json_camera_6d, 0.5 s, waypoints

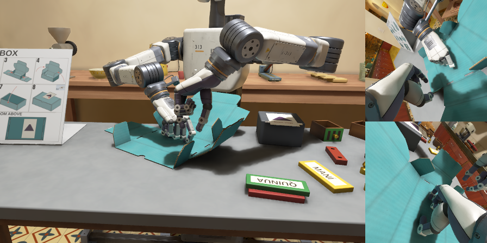R -17 62 749, -2 95 30, 76 21 -62, 30, tips 16 16 107, 16 79 107, 6 43 74, -10 41 66, -21 39 59. L 20 8 597, -8 99 12, 89 13 -43, 16, tips 15 -25 124, 15 -69 125, 6 -43 72, -10 -39 65, -22 -39 59. Base. Camera 287, 1 -95 -31
{"right": {"position": [-0.017, 0.062, 0.749], "rotation": [0.655, -0.219, 0.723, 0.755, 0.212, -0.620], "gripper": 0.030, "thumb": [0.016, 0.016, 0.107], "index": [0.016, 0.079, 0.107], "middle": [0.006, 0.043, 0.074], "ring": [-0.010, 0.041, 0.066], "little": [-0.021, 0.039, 0.059]}, "left": {"position": [0.020, 0.008, 0.597], "rotation": [0.440, -0.074, 0.895, 0.894, 0.129, -0.429], "gripper": 0.016, "thumb": [0.015, -0.025, 0.124], "index": [0.015, -0.069, 0.125], "middle": [0.006, -0.043, 0.072], "ring": [-0.010, -0.039, 0.065], "little": [-0.022, -0.039, 0.059]}, "base": [0.000, 0.000, 0.000]}

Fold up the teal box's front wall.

{"right": {"position": [-0.019, 0.081, 0.757], "rotation": [0.654, -0.227, 0.721, 0.755, 0.243, -0.609], "gripper": 0.031, "thumb": [0.017, 0.016, 0.106], "index": [0.015, 0.081, 0.112], "middle": [0.006, 0.044, 0.074], "ring": [-0.010, 0.041, 0.066], "little": [-0.021, 0.039, 0.060]}, "left": {"position": [0.004, 0.052, 0.583], "rotation": [0.428, -0.066, 0.902, 0.902, 0.090, -0.421], "gripper": 0.016, "thumb": [0.015, -0.025, 0.124], "index": [0.015, -0.069, 0.125], "middle": [0.006, -0.043, 0.074], "ring": [-0.010, -0.040, 0.065], "little": [-0.021, -0.040, 0.059]}, "base": [0.000, 0.000, 0.000]}
